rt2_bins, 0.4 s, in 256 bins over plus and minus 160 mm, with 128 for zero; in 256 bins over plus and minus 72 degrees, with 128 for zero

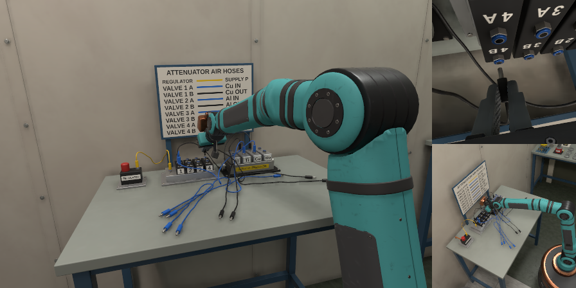R 928 65 111, 80 9 -59, -11 99 -1, 11. Camera -80 308 380, 93 -27 -24, -29 -96 -4

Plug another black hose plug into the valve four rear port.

0 128 128 123 129 126 128 255
